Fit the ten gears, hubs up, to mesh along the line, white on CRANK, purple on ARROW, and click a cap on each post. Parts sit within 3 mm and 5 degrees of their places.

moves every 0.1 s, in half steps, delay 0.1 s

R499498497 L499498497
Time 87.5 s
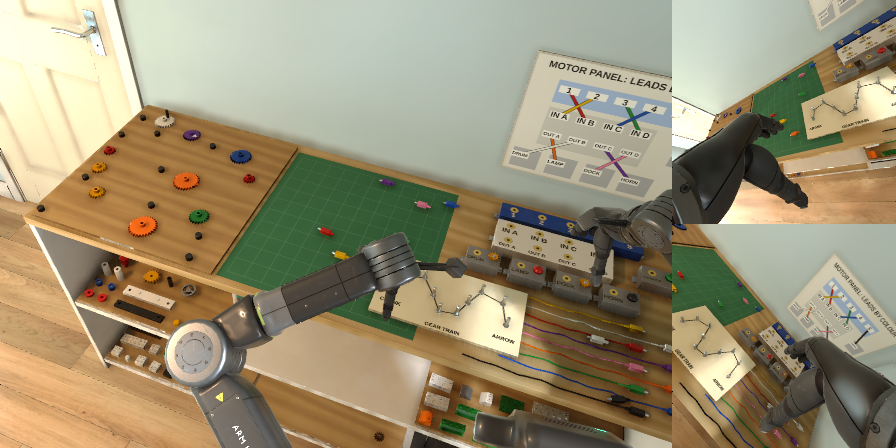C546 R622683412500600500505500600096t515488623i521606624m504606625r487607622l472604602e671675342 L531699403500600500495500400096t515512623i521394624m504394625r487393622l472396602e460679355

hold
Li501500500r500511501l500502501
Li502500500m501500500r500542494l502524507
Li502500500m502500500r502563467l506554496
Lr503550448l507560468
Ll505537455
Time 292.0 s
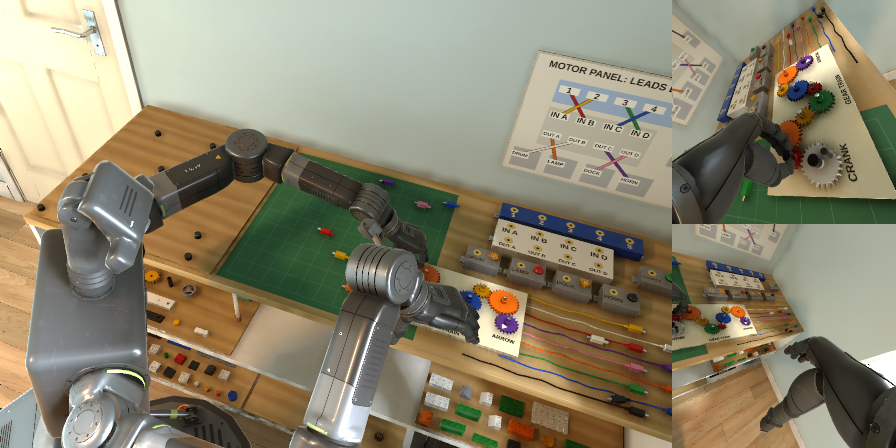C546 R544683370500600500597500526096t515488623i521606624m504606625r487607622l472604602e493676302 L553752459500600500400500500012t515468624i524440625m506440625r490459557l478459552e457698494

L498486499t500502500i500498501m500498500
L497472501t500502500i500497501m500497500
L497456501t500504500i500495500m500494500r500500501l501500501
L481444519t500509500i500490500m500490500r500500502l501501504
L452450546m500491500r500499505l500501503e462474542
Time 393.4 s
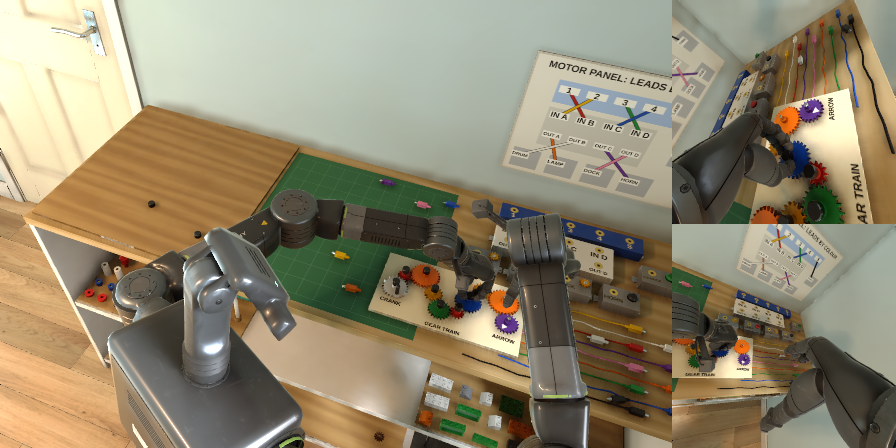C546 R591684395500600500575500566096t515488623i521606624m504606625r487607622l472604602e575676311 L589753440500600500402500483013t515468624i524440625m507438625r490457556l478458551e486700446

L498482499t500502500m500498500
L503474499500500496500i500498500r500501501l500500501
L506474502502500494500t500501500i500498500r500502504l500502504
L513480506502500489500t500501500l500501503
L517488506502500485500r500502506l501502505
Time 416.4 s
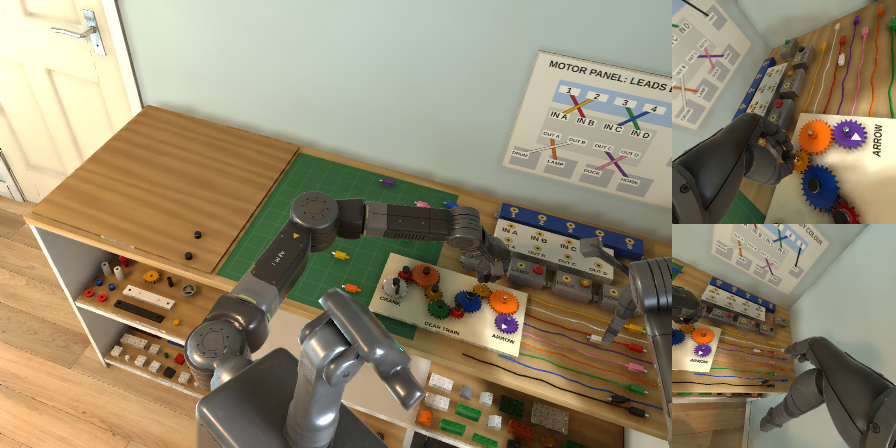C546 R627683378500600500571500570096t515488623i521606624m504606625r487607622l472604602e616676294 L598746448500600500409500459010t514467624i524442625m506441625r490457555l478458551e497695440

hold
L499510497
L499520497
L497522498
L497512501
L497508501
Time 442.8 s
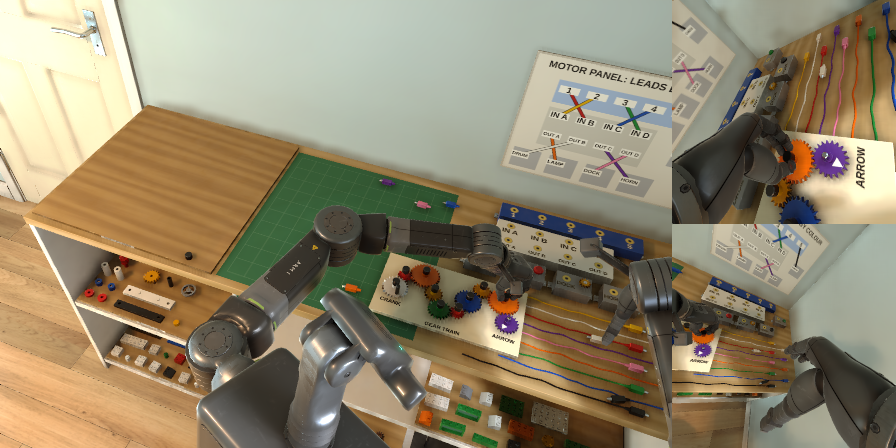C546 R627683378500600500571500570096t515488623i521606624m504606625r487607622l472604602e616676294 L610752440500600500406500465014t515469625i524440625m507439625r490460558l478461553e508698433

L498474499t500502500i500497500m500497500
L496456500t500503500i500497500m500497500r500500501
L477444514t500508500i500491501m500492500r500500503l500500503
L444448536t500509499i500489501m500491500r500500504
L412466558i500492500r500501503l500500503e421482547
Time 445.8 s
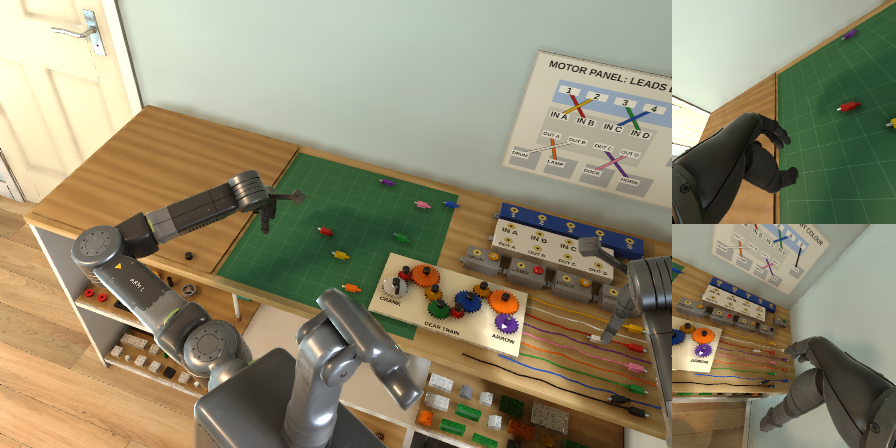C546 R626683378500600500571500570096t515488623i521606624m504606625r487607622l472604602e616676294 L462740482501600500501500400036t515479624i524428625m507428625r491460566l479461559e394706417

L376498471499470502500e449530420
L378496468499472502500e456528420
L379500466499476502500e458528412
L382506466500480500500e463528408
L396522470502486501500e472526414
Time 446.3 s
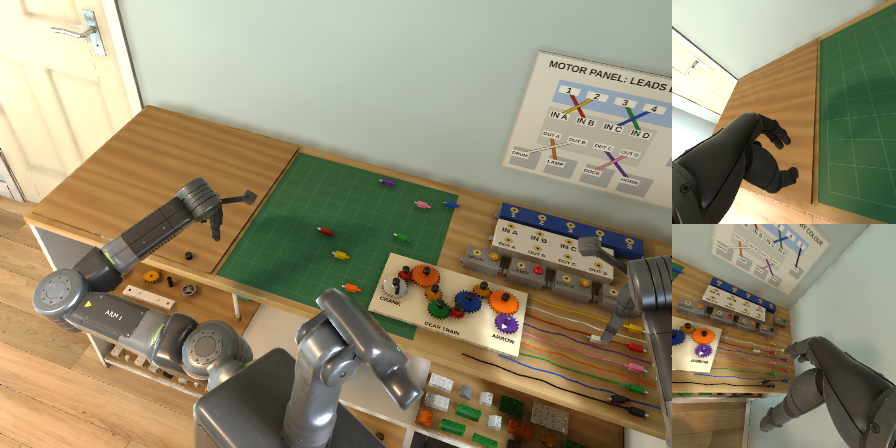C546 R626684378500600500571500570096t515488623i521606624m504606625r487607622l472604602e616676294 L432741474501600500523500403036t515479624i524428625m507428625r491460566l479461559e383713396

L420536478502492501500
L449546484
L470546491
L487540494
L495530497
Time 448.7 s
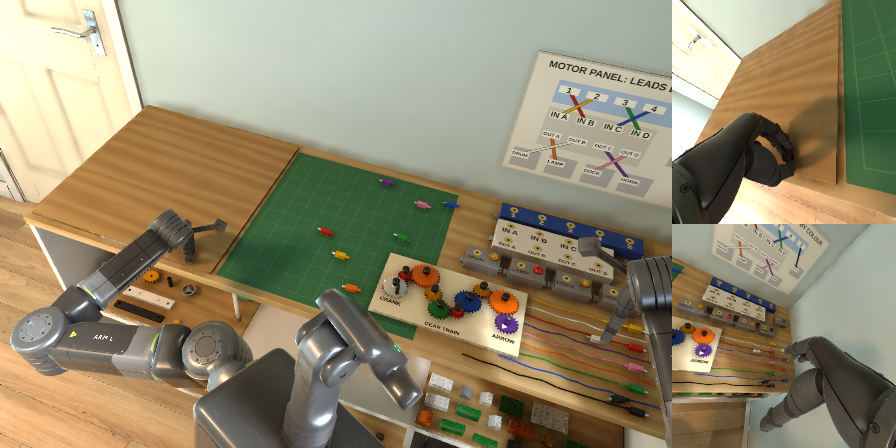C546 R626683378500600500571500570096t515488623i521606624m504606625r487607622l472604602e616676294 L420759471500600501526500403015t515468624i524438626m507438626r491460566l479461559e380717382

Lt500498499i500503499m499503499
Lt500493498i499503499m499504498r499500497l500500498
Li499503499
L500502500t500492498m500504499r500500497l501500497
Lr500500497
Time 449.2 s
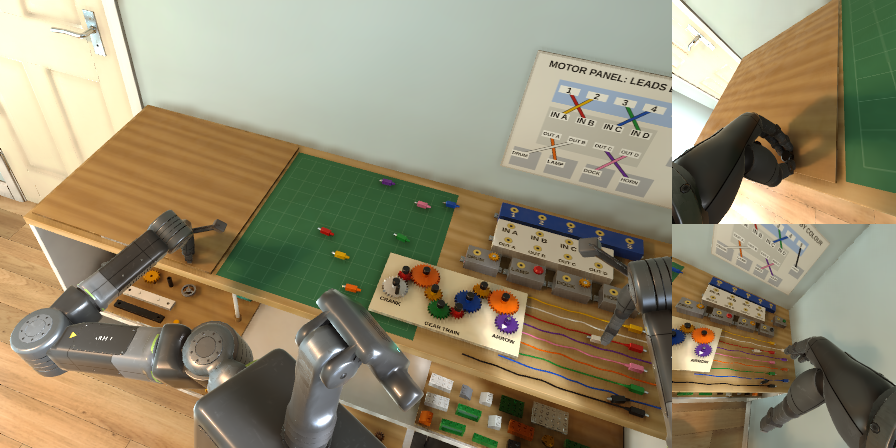C546 R626683378500600500571500570096t515488623i521606624m504606625r487607622l472604602e616676294 L420759471500600500526500403011t516467624i523441625m506440625r490460563l479461557e380717382

Li500503499l501499498
Lr500500497l500500498
L500494500l500500498
L500482500r500499497l500500498
L508456503500504500500
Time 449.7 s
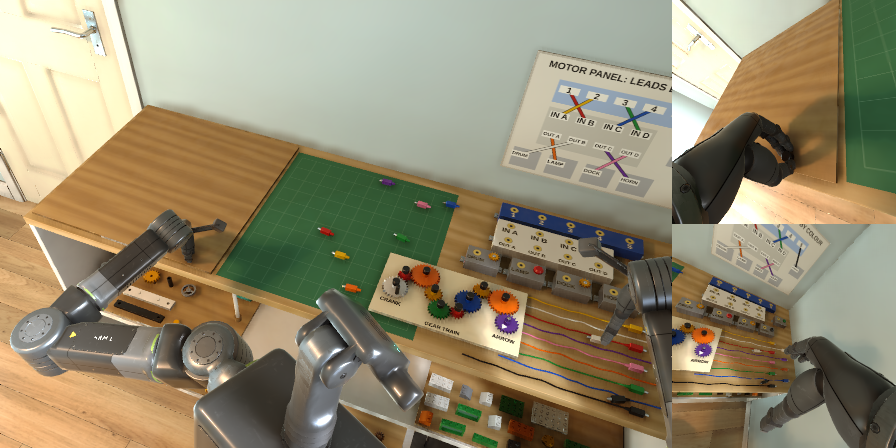C546 R626683378500600500571500570096t515488623i521606624m504606625r487607622l472604602e616676294 L419758471500600500526500403011t515467624i524442625m506440625r490460559l479460554e380717382

L519426503500508500500m500504498r500499498l500499498e506492525
L544414509500514500500e508488543
L574420518500518500500e515482566
L600444525500522500500t499492498r499499499l500499499e523476583
L615472528499522502500e533474594
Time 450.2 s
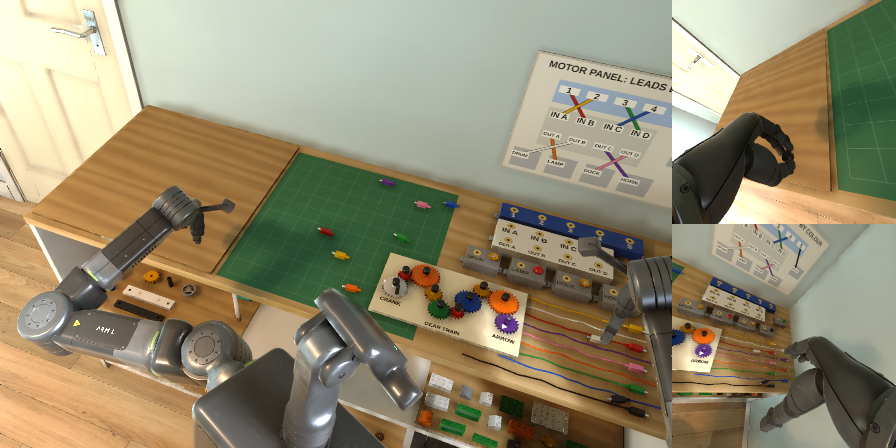C546 R626683378500600500571500570096t515488623i521606624m504606625r487607622l472604602e615676294 L432741474501600500514500401011t515467624i524442625m506441625r490459557l478459552e383713394

L621490529500524500500e538474590
L625496527500526500500r500499499e542472588
L624498524500528500500
L624498521500528500500
L623496519501530498500
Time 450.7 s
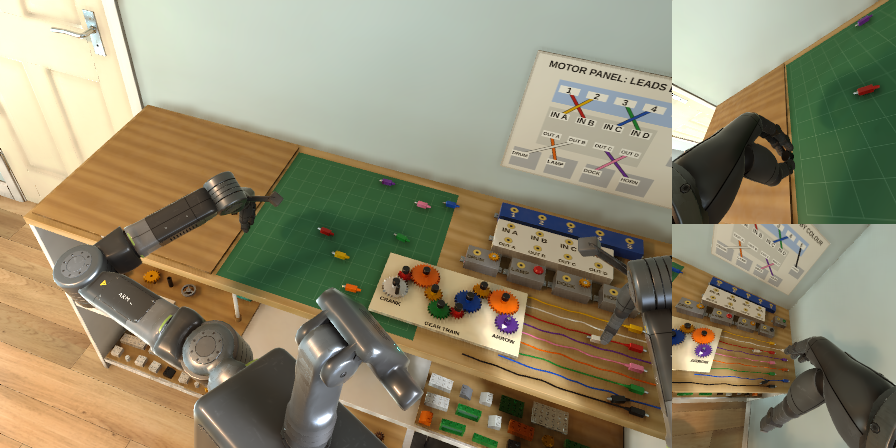C546 R626683378500600500571500570096t515488623i521606624m504606625r487607622l472604602e616676294 L462740482500600499492499400011t515467624i524442625m506440625r490457556l478458551e394706416

L622496516501530498500
L626496511501532498500
L626496506501532498500
L627496502501532498500
L625496496503532499500
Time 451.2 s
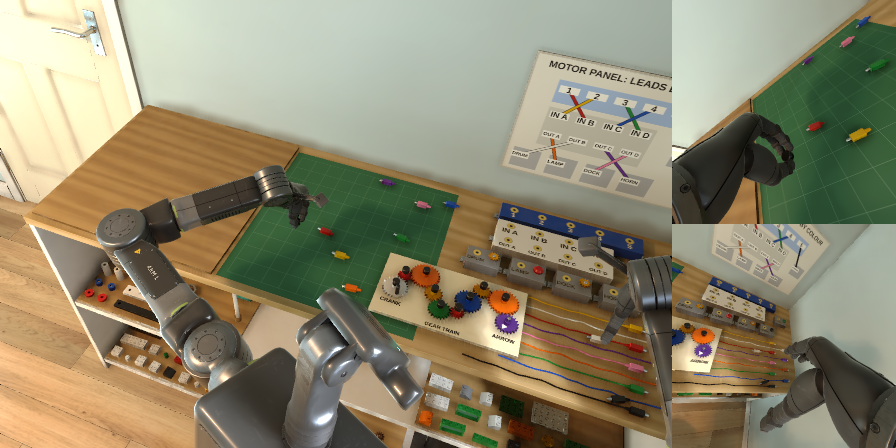C546 R626683379500600500571500570096t515488623i521606624m504606625r487607622l472604602e616676294 L492740485500600499466499406011t515467624i524442625m506440625r490457556l478458551e410700433

L624496491502532501500e579474550
L624496484500532500500e585472544
L623494478501534498500
L622498471501534498500
L620498464501532498500
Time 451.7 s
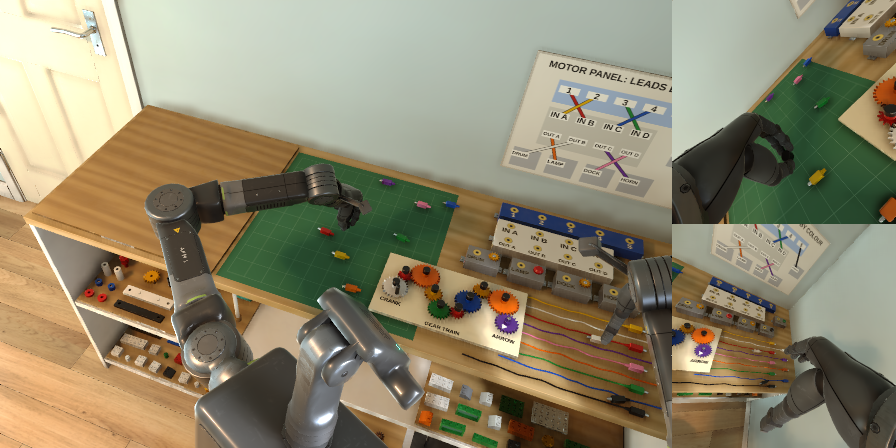C546 R626683378500600500571500570096t515488623i521606624m504606625r487607622l472604602e616676294 L523740482500600500441500419011t515467624i524442625m506440625r490457556l478458551e431695444

L618498459501532498500
L615496452501532498500e588486518
L612496446500532500500
L611494440500530500500
L607496435500530500500
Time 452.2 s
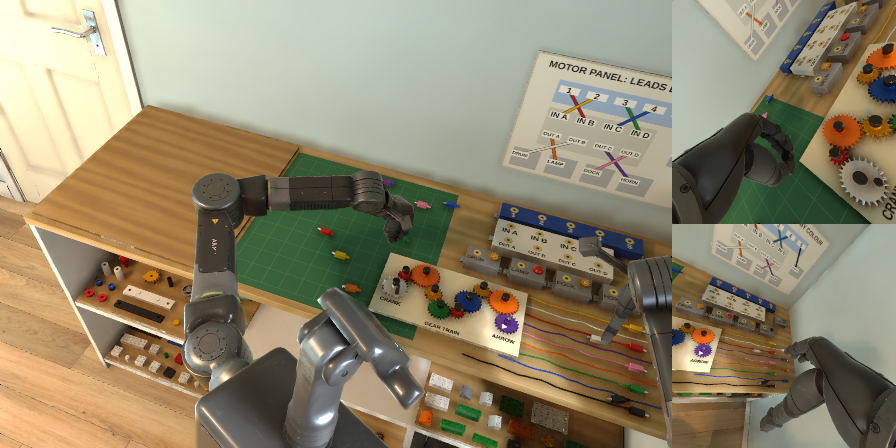C546 R626683378500600500571500570096t515488623i521606624m504606625r487607622l472604602e615676294 L551740470499600500422499437011t515467624i524442625m506440625r490457556l478458551e453692448

L605498431501530498500t501492498e588496499
L603498428501528498500e587492493
L600498424501526498500
L597496422501524498500
L595498418498524499500
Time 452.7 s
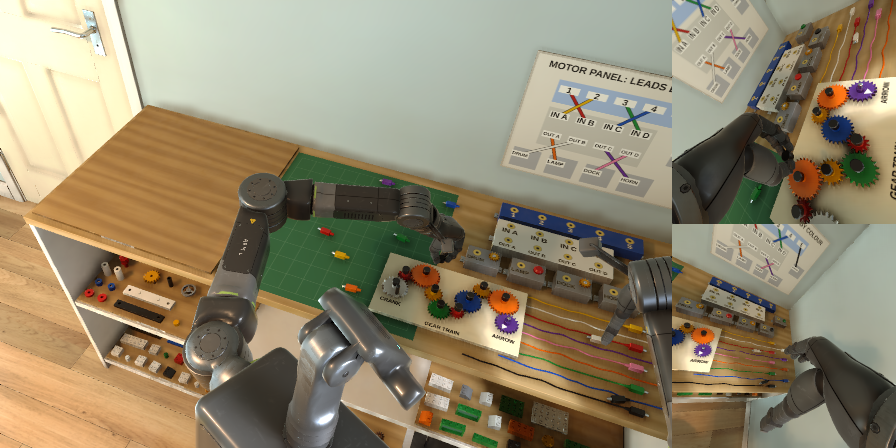C546 R627683378500600500571500570096t515488623i521606624m504606625r487607622l472604602e615676294 L577740453500600500410500457010t515467624i524442625m506440625r490457556l478458551e476691447

L592496418500522500500e593502473
L591498416500520500500e592496466
L591498416501518498500
L582500422501512498500
L569508432
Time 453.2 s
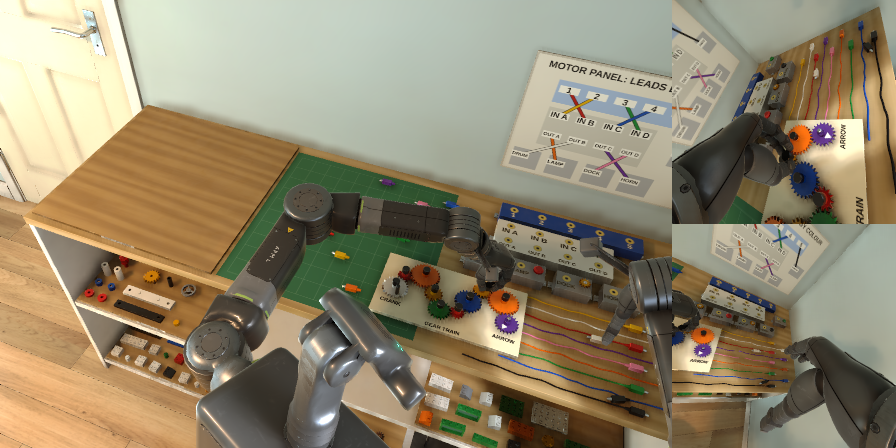C546 R627683378500600500571500570096t515488623i521606624m504606625r487607622l472604602e615676294 L600740433499600500404500473010t515467624i524442625m506440625r490457556l478458551e498691438

L551510449
L535516463
L522518476
L510520488
L502516497e505506496
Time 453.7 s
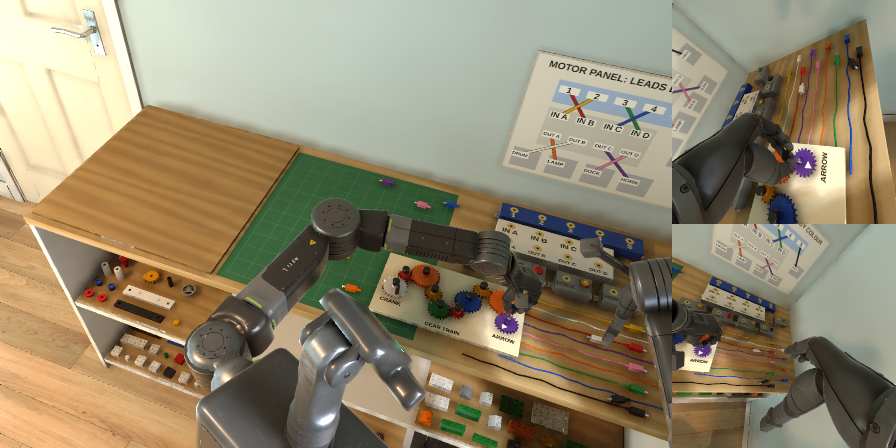C546 R627684378500600500571500570096t515488623i521606624m504606625r487607622l472604602e615676294 L609745425500600500404500473010t515467624i524442625m506440625r490457556l478458551e508694433

L498512499e501502498
L496506500
hold
L497498501
hold
hold
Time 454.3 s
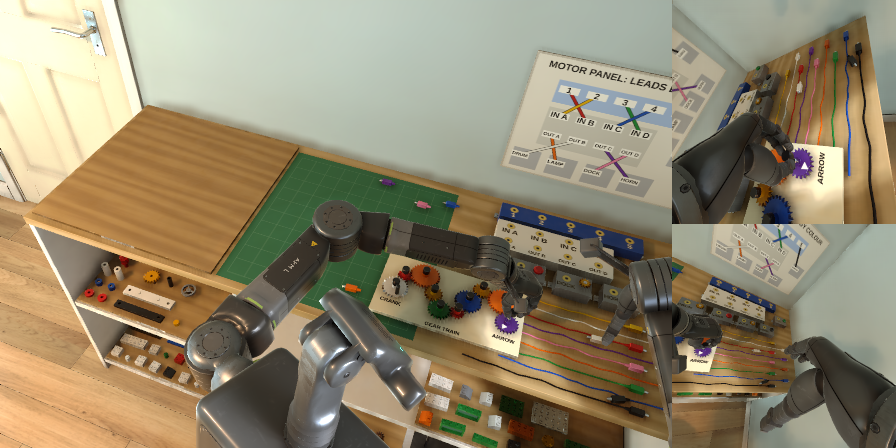C546 R627684378500600500571500570096t515488623i521606624m504606625r487607622l472604602e615676294 L609747425500600500404500473010t515467624i524442625m506440625r490457556l478458551e508694433

hold
hold
hold
L493498500
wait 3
L496506502
L494516501
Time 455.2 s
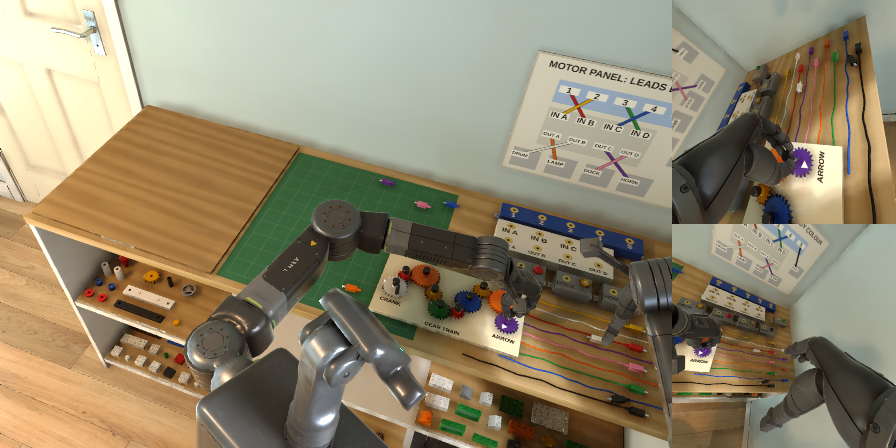C546 R627683378500600500571500570096t515488623i521606624m504606625r487607622l472604602e615676294 L609747425500600500404500473010t515467624i524442625m506440625r490457556l478458551e507694433

L494520501
L496514500
L497510501
L497508501
L497508501
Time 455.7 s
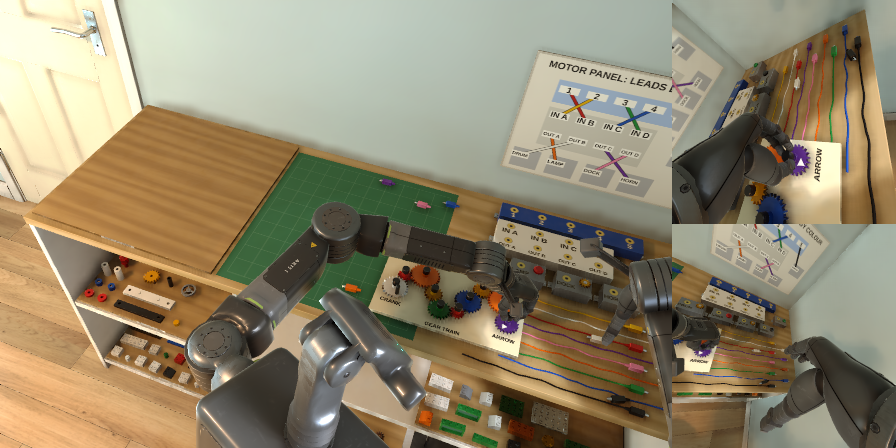C546 R627683378500600500571500570096t515488623i521606624m504606625r487607622l472604602e615676294 L608751425500600500404500473010t515467624i524442625m506440625r490457556l478458551e507697433

L497508501
hold
L497502501
hold
hold
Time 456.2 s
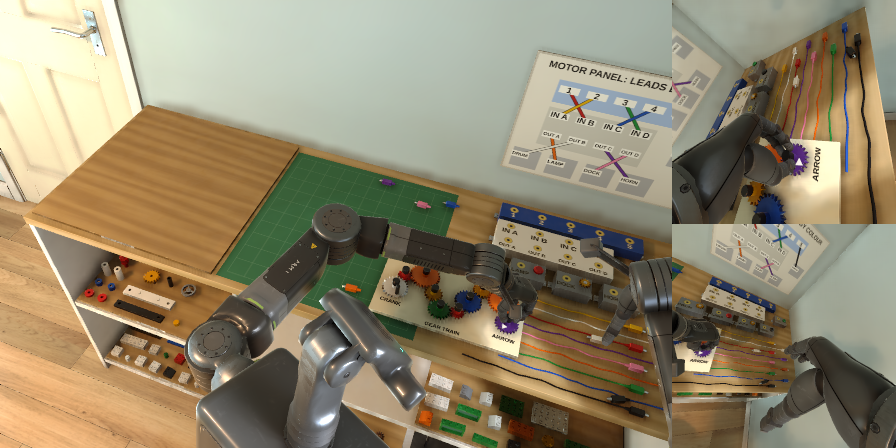C546 R627683378500600500571500570096t515488623i521606624m504606625r487607622l472604602e615676294 L608752425500600500404500473010t515467624i524441625m506440625r490457556l478458551e507697433

hold
Lt500496499i499502500m500502500
Lt501500500i500501500m500500501
Lt500501500i500499500m500499500
L497496501t500502500i500498499m500498499
L496490500t500502500i500497500m500498499
L498482499t500503500i500497500m500497500
L502476501500500496500t500502500
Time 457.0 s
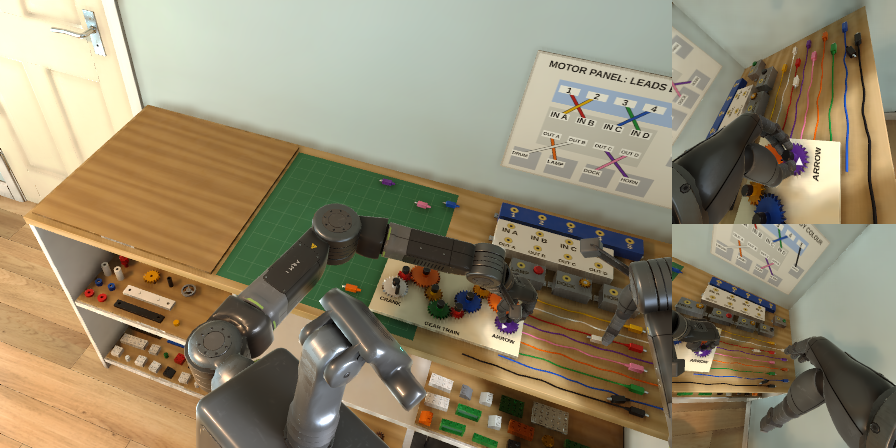C546 R627684378500600500571500570096t515488623i521606624m504606625r487607622l472604602e615676294 L608752425500600500404500473016t516469624i524438625m506438625r490457556l478458551e507697434

L508474503501500491500i500498500m500498500r500500503l500501501
L513480506503500488500r500501504l501502505
L516488508504500486500t499500500r500502507l500501504
L512496507503500488500i500499500r500501504l500501503
L507500504r500500503l500500502
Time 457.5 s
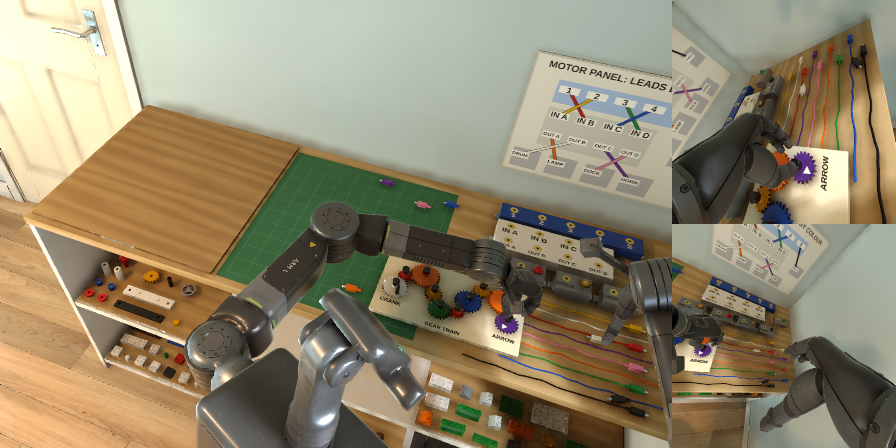C546 R627683378500600500571500570096t515488623i521606624m504606625r487607622l472604602e615676294 L612748426508600502404508473020t515471624i524436625m506435625r490459562l478460555e506697434

L502504501r500500502
L500508500r500500502l501500502
L497516501r500500502e504504498
L496524500l500500502
L496534500r500501501l500500502
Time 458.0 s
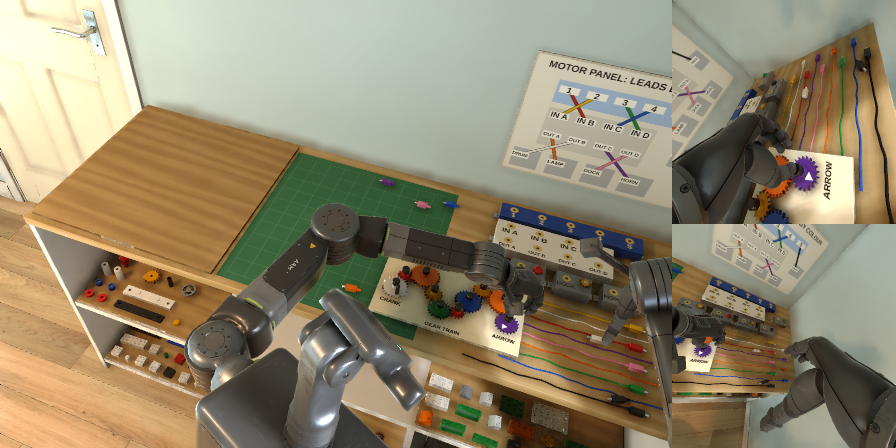C546 R626683378500600500571500570096t515488623i521606624m504606625r487607622l472604602e615676294 L613749427510599503404510473020t515470624i524435625m506435625r490459565l479460558e507697434

L497540501t501502501r500501501
hold
L499532502
L499516502t501504501
L499498502t501504502
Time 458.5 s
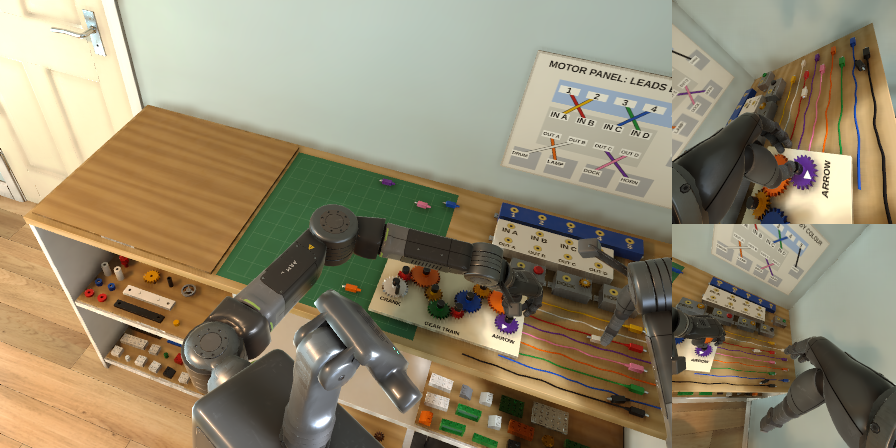C546 R626683378500600500571500570096t515488623i521606624m504606625r487607622l472604602e616676294 L612749427510599502404510473018t515469623i524435625m506435625r490460566l478461560e507698433

L494492498501500503500t501505502
L486490496498500506500
L478496491498500511500t500504501
L475502491497500512500t500502500
L483514494498500511500t499499499
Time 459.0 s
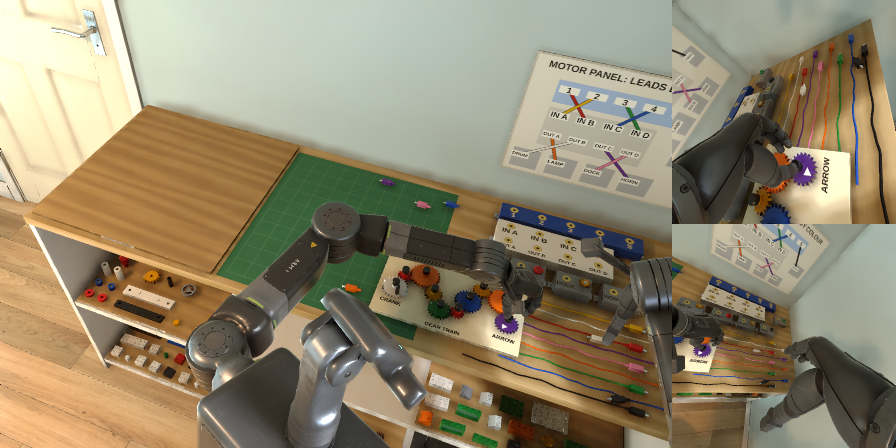C546 R627683378500600500571500570096t515488623i521606624m504606625r487607622l472604602e616676294 L610749426504600501404504473023t516474625i524435625m506435625r490460566l478461560e507696434

L491522499t499498499
L496520500
L497512501t500499500
hold
hold
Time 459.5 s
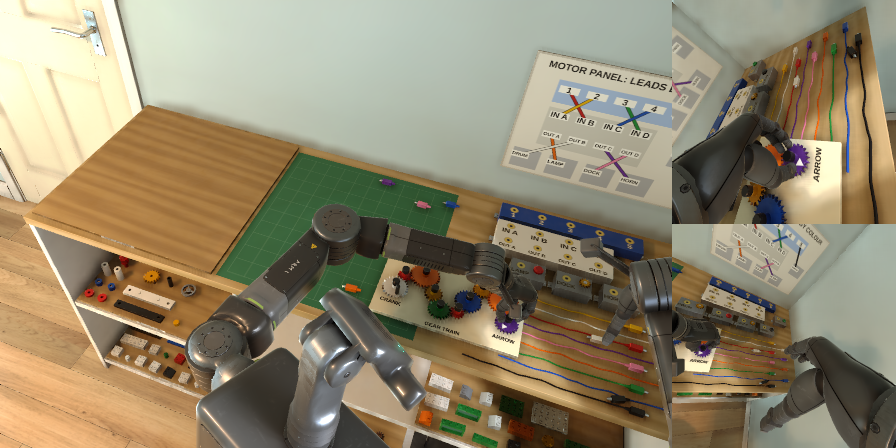C546 R627683378500600500571500570096t515488623i521606624m504606625r487607622l472604602e615676294 L608753425500600500404500473021t515472624i524435625m506435625r490460566l478461560e507698434

hold
Lt500497500i500502500m500503500
Lt500495500i500504500m500505500
Lt500495500i500504500m500505500
Lt500498500i499500500m500501500
Lt501494498i499501499m500501499r500500499l501500499
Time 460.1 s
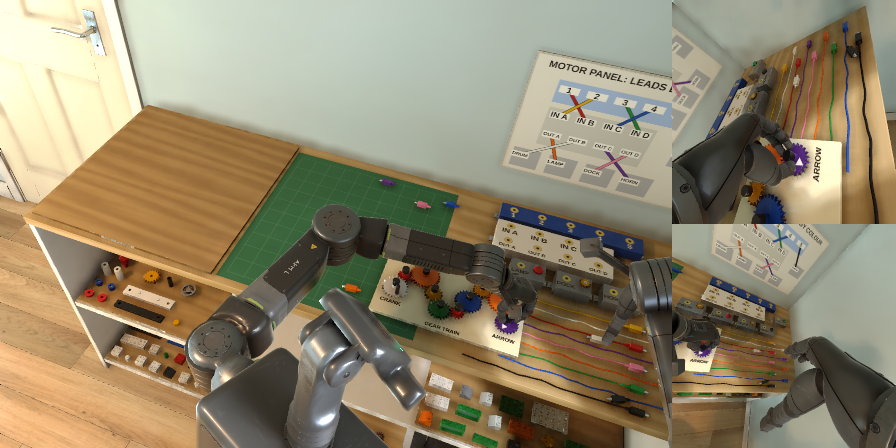C546 R627683378500600500571500570096t515488623i521606624m504606625r487607622l472604602e615676294 L608753425500600500404500473014t515468625i523439625m506440625r490460566l478460560e507698434

Lt501492497i499502499m500502498r500500497l501500497
hold
L498496499t501492498i500503500r500500497l501500497
L498494499m500502500r500500497l501500498
L498492499l500500498
L498490499r500500497l500500498
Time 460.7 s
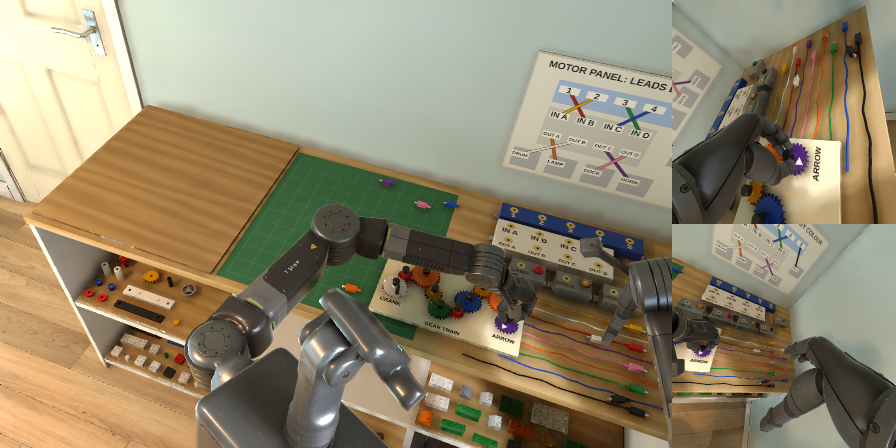C546 R627683378500600500571500570096t515488623i521606624m504606625r487607622l472604602e615676294 L608753425500600500404500473011t515467624i523440625m507441625r490460561l479460555e507698434

Ll500500498
Lr500499497l500499498
Lt501491498i500504499m499503499l500499498
Ll500499498
Lr500499499
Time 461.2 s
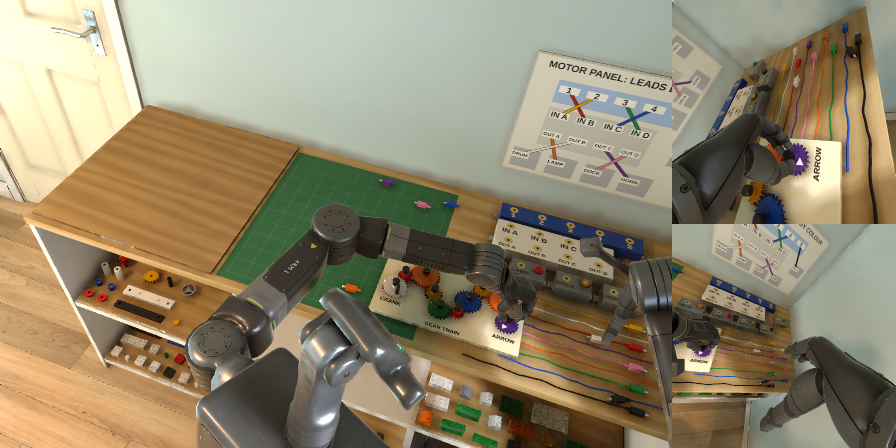C546 R627683378500600500571500570096t515488623i521606624m504606625r487607622l472604602e615676294 L608752425500600500404500473011t515467625i524440625m506441625r490459557l478459552e507698434

L498486499t500495499i499501500m500501500
L498470499t500500499i500499500m501500500r500500501l500500501e502482497
L497442501t500501500m501499500r500501501e499468497
L492418502t500503500i500497500m500496500r500501501e497458498
L479404508t500509500i500492500m500491500r500501504l500500502e486452503
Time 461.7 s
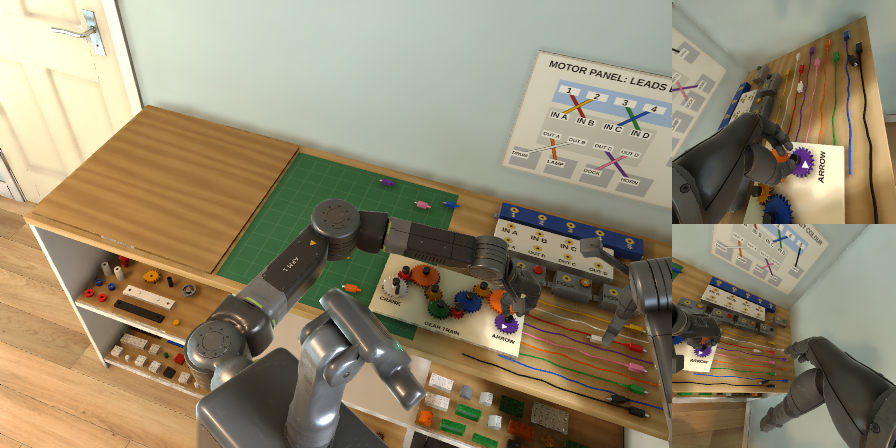C546 R627684378500600500571500570096t515488623i521606624m504606625r487607622l472604602e616676294 L608743425500600500404500473013t515468624i524439625m506440625r491460558l478459552e506692433

L460394518t500513500i500487500m500486500l501503503
L437402529t500516500i500483500m500483500r500501503l501502505
L417422535t500517500i500482500m500483500r500500502
L401448541i500488500m500488500r500500502l500499503
L392474548t500507500r500500502l500500502e401494541
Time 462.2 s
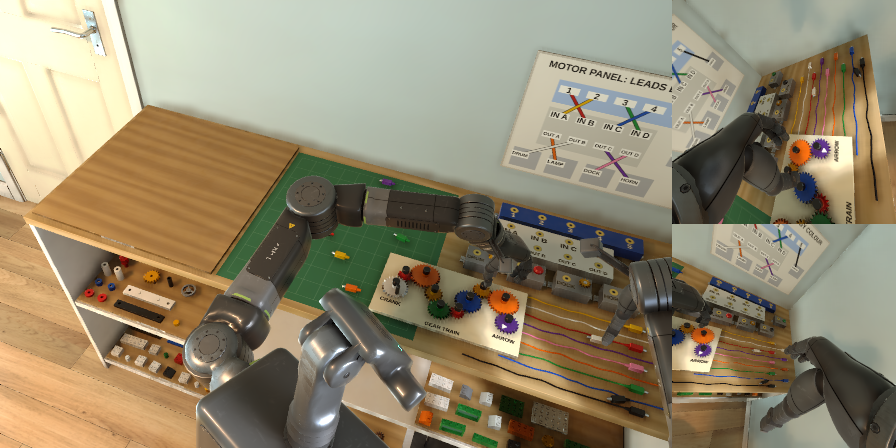C546 R627683378500600500571500570096t515488623i521606624m504606625r487607622l472604602e615676294 L593722432501600501404501473058t515489624i524416625m506417625r491461563l479461558e492683440

L392490548r500500502e397500536
L398498545l500500501
L417498535r499499501
L440500524r499499501
L468498513
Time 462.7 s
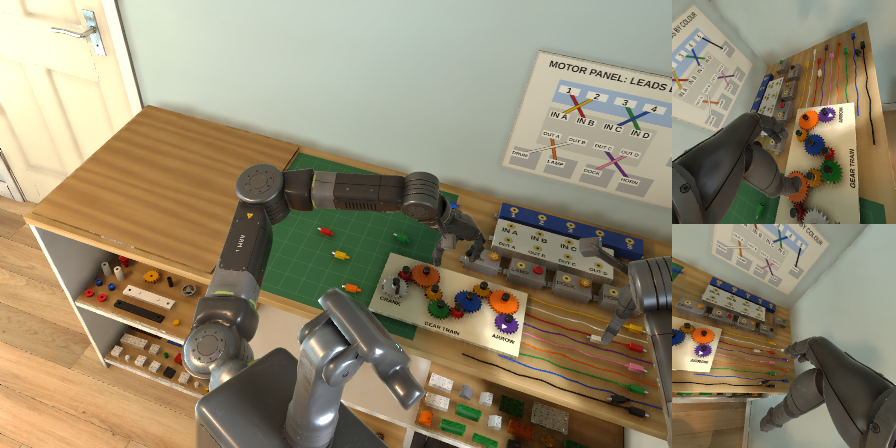C546 R626683378500600500571500570096t515488623i521606624m504606625r487607622l472604602e616676294 L571721442501600500404501472062t515492624i524415625m506415625r490460565l479461559e470684446

L488498504r500500501
hold
hold
hold
hold
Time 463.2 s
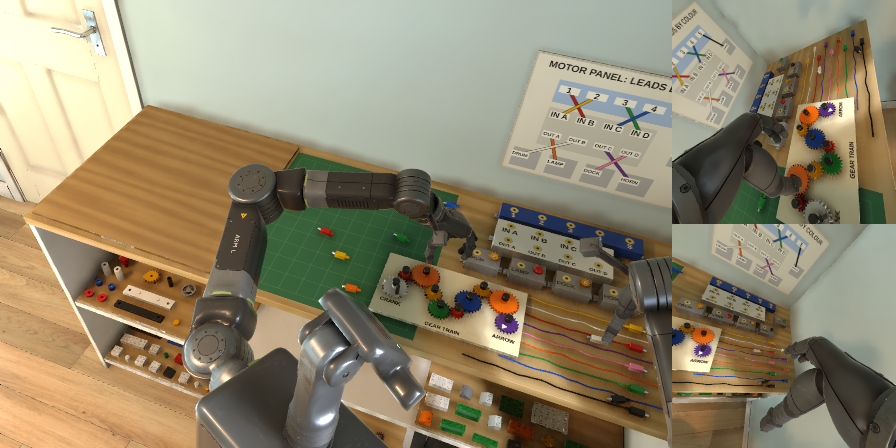C546 R627684378500600500571500570096t515488623i521606624m504606625r487607622l472604602e616676294 L569721442500600500404500473062t515492624i524415625m506415625r490460566l479461560e468685447

hold
hold
hold
hold
hold
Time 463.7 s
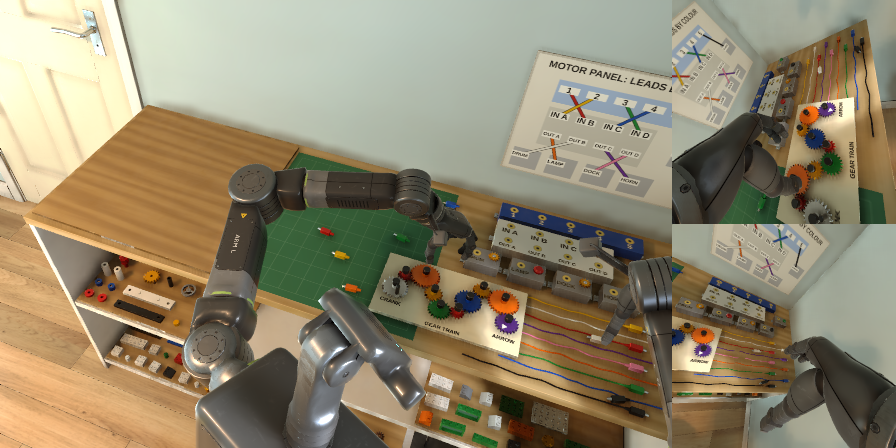C546 R627683378500600500571500570096t515488623i521606624m504606625r487607622l472604602e616676294 L569721442500600500404500473062t515492624i524415625m506415625r490460566l479461560e468684447

hold
hold
hold
hold
hold
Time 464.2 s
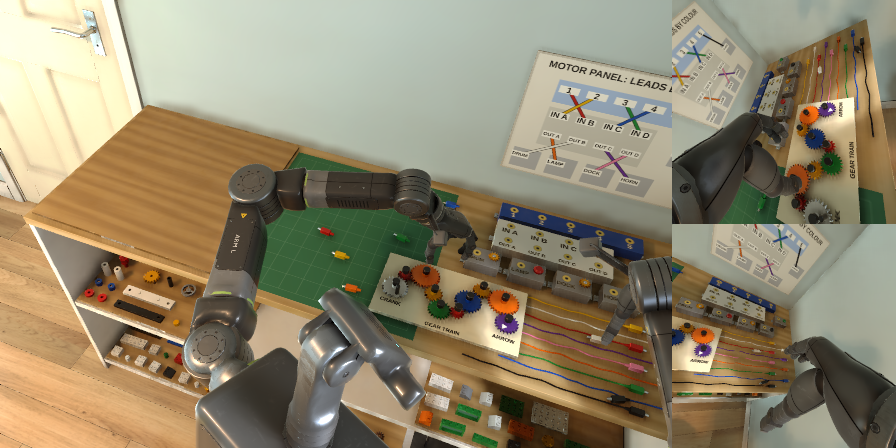C546 R627683378500600500571500570096t515488623i521606624m504606625r487607622l472604602e616676294 L569721442500600500404500473062t515492624i524415625m506415625r490460566l479461560e468684447

done
